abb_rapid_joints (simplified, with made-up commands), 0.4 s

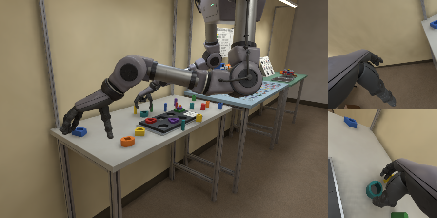R joints -20 17 90 8 -33 14, 349 -395 911, 1 0 -100, 99 -15 1, 63, tips 15 8 124, 24 86 125, 5 85 125, -11 40 66, -27 38 59. L joints -3 20 105 22 -58 -7, 493 357 1074, 12 3 -99, -98 18 -11, 96, tips 15 12 123, 26 -105 124, 5 -106 125, -16 -106 122, -40 -102 103. Torso joints 726. Base. Camera 329 972 1340, -7 -95 -31, -100 7 2
T_ROB_R: MoveAbsJ [-19.7,17.1,89.8,8.2,-33.3,14.2], v10, fine, tool0;
T_ROB_R: g_MoveTo 62.9;
T_ROB_R: Set_thumb [14.8,7.7,124.1];
T_ROB_R: Set_index [24.0,85.9,125.4];
T_ROB_R: Set_middle [5.0,85.4,125.1];
T_ROB_R: Set_ring [-11.3,40.0,65.6];
T_ROB_R: Set_little [-27.0,37.5,59.5];
T_ROB_L: MoveAbsJ [-2.5,20.0,105.1,22.1,-58.1,-6.7], v10, fine, tool0;
T_ROB_L: g_MoveTo 96.0;
T_ROB_L: Set_thumb [15.0,12.0,123.1];
T_ROB_L: Set_index [25.9,-105.4,124.4];
T_ROB_L: Set_middle [5.0,-106.2,125.3];
T_ROB_L: Set_ring [-16.1,-106.4,121.7];
T_ROB_L: Set_little [-39.7,-102.0,103.2];
Set_torso [725.8];
Set_base [0.0,0.0,0.0];

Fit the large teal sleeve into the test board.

T_ROB_R: MoveAbsJ [-17.7,15.8,84.7,8.2,-30.6,12.5], v60, fine, tool0;
T_ROB_R: g_MoveTo 62.7;
T_ROB_R: Set_thumb [14.9,7.6,123.9];
T_ROB_R: Set_index [24.1,86.0,125.4];
T_ROB_R: Set_middle [5.0,85.5,125.1];
T_ROB_R: Set_ring [-11.6,39.9,65.0];
T_ROB_R: Set_little [-27.2,37.3,58.9];
Set_base [-0.1,0.0,0.0];
